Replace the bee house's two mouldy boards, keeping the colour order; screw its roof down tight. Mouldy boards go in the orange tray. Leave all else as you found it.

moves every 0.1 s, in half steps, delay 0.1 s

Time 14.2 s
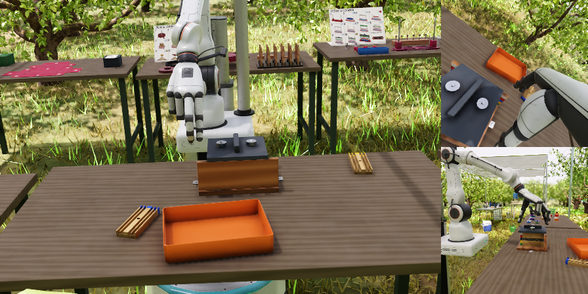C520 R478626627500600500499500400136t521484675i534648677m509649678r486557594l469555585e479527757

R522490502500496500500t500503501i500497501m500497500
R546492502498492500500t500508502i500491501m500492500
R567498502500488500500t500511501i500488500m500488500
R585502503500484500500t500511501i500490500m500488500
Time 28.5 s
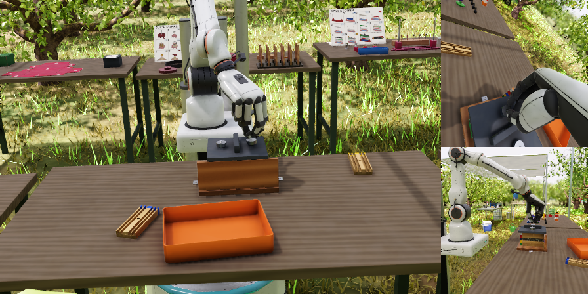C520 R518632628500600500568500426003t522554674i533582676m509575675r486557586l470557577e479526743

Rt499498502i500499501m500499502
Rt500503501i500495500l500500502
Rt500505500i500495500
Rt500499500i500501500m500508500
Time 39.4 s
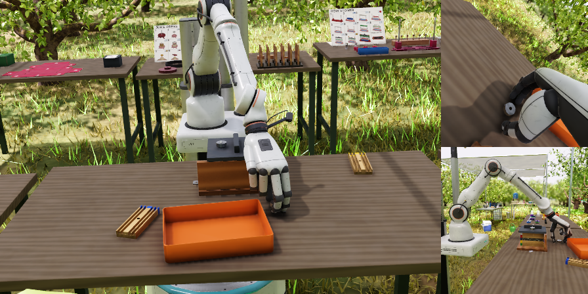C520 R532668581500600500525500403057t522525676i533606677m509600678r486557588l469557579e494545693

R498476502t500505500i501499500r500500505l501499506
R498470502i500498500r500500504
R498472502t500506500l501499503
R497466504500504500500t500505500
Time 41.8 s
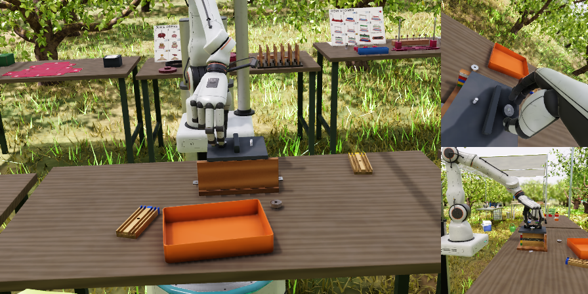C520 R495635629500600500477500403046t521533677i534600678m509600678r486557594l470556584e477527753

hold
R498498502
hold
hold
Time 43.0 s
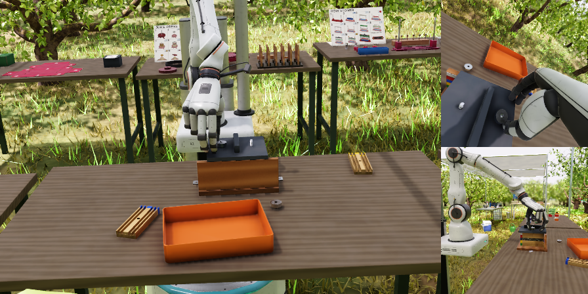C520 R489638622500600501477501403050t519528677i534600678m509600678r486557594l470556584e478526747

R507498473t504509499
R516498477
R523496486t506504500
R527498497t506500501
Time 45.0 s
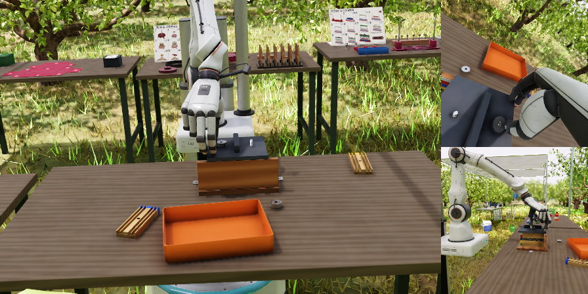C520 R489637618500600501477501403048t515531677i534600678m509600678r486557594l470556584e479526743

R529500495t510504500
R531498506498502500500t512500500
R527498517t511493501
R520500526t506490502
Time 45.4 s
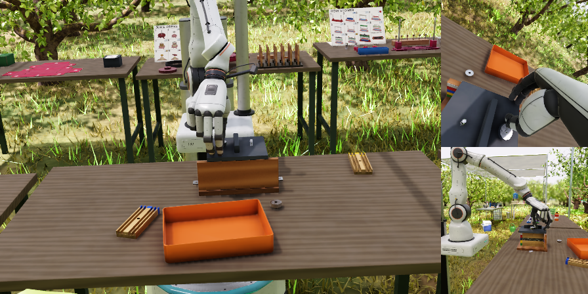C520 R495637616500600500477500403036t523543675i534600678m509600678r486557594l470556584e479527741

R509502530t502487502
R500502535t498484503
R488502532t494484502
R477502526t492485502
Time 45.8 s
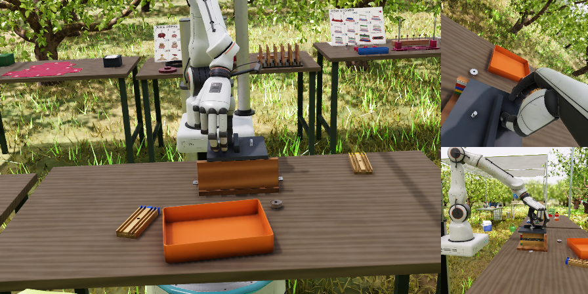C520 R497637622500600499476499403042t533537676i534600678m509600678r486557594l470556584e479526745

R469502517t491490501
R469500504t490498500
R473500493t490503500
R477500484t492507499
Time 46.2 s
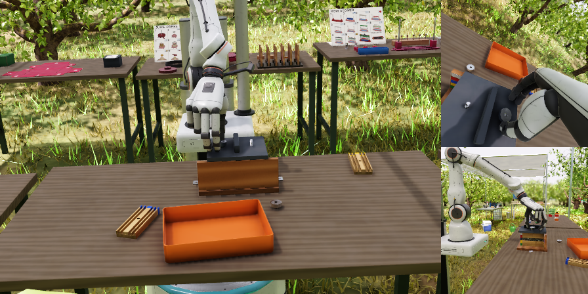C520 R491637624500600500476500403057t523522678i534600678m509600678r486557594l470556584e478526749

R485500479t495508499
R494498475t499509499
R507498475t502506499
R514498478t505506500
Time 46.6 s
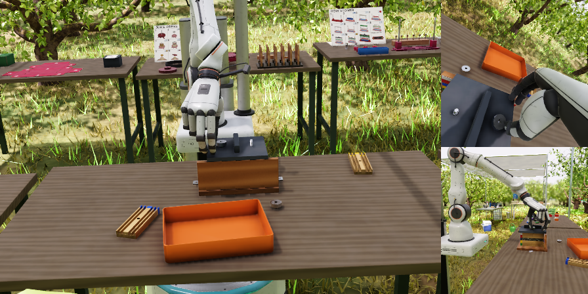C520 R489637619500600501477500403051t515528677i534600678m509600678r486557594l470556584e479526744

R523498486t507506500
R529498495t509504500
R530498505t511500501
R527498517t511495502
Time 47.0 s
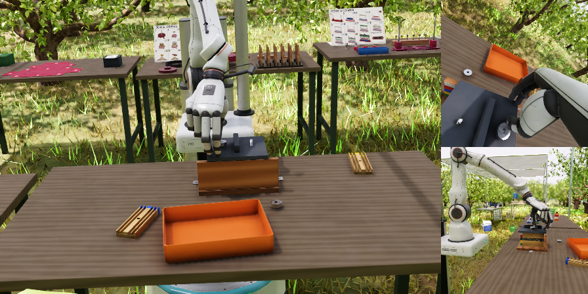C520 R493637616500600500477500403038t517541675i534600678m509600678r486557594l470556584e479527741

R519502528t508491502
R510502532t504487502
R498502534t500482503
R486502532t494483503
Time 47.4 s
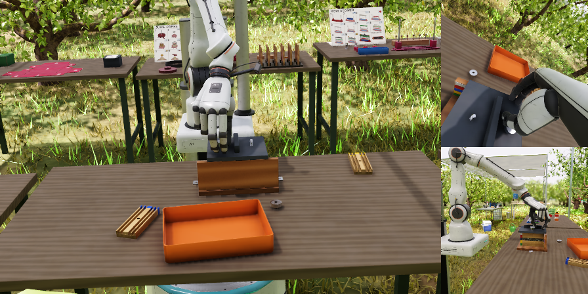C520 R497637620500600500477500403037t532542675i534600678m509600678r486557594l470556584e479526744

R477504526t492484502
R470504519t488489501
R469500504
R470500495t490503499
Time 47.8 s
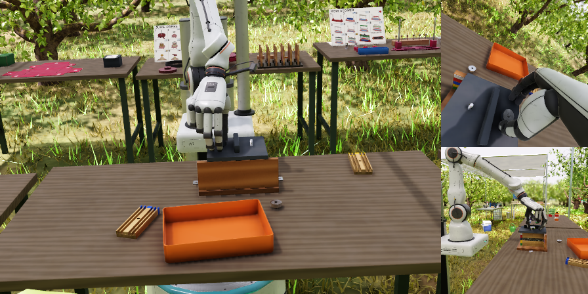C520 R493637624500600500476500403057t526522678i534600678m509600678r486557594l470556584e478526748

R477498484t493506499
R485498479t495507499
R496500475t499508499
R505498474t503506500
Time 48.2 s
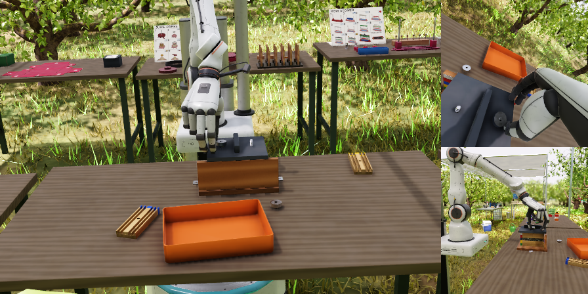C520 R489637621500600500477500403053t517526677i534600678m509600678r486557594l470556584e478526746

R514498480t505507500
R523498486t507507500
R529500495t509505500
R530498503t512501500
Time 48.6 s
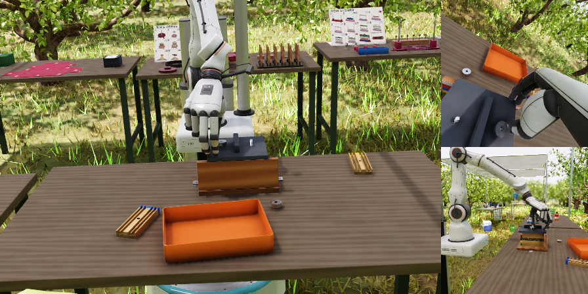C520 R491637616500600501477500403042t512537675i534600678m509600678r486557594l470556584e479526741

R528498515t513495501
R522500526t509491502
R508502532t504488502
R496502534t498486503
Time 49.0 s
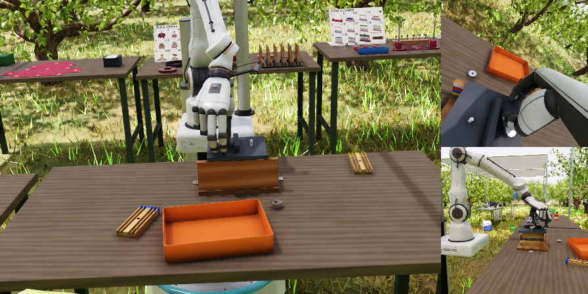C520 R497637618500600500477500403036t529543675i534600678m509600678r486557594l470556584e479526742

R486502530t495489502
R477502526t490493501i500499500m500499500
R483500527t490505499m500498499
R496498534t493515498i500497500m500496499r500500497l500500498
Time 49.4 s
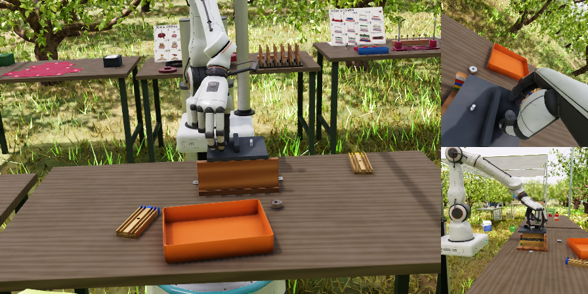C520 R494637625500600500476500403053t527526678i534600678m509599678r486557594l470556584e478526748

R503498527t498520497i499494499m500494498r500500496l501500496
R501500514t499501500i500500501m500501500r500500499l501500500
Ri500502500m500503501r500500502
Rt499491501l500500503
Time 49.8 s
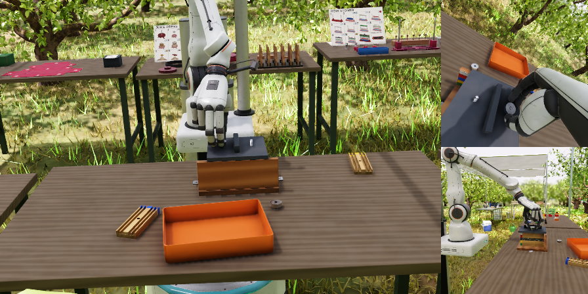C520 R495637629500600500477500403036t522540676i533597678m509596677r486557591l470556583e477527753

Rt500499501i500498500m500500501r500500502
R500500500t500505500i500495500m500495500
R500502500
Rt500506500i500495500m500494500
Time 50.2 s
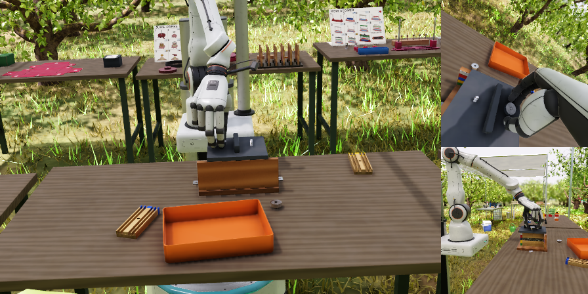C520 R495637629500600500477500403037t521537677i533595678m509596678r486557594l470556585e477527753

Rt500505500i500495500m500495500
R498500502t500504500i500495500m500495500
Rt500501500i500495500m500494500
R500500502500490500500t500499500i500498500m500495500
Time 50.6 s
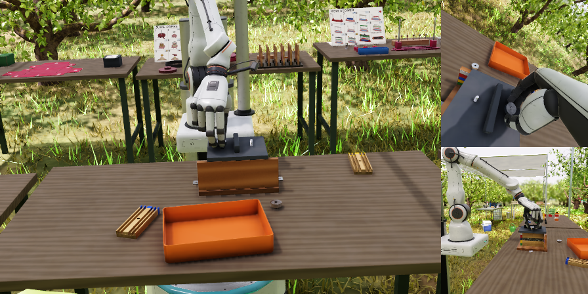C520 R495637629500600500477500403027t522542677i534590678m509589678r486557594l470556585e477527753

R500500502500478500500i500500499m500495500
R498500502500470500500t500502500i500498500m500499500
R498500502500468500500t500507498i500496499m500497498r500500499l500500499
R500500502500470498500t501512497i499493499m499495498r500500496l501500496
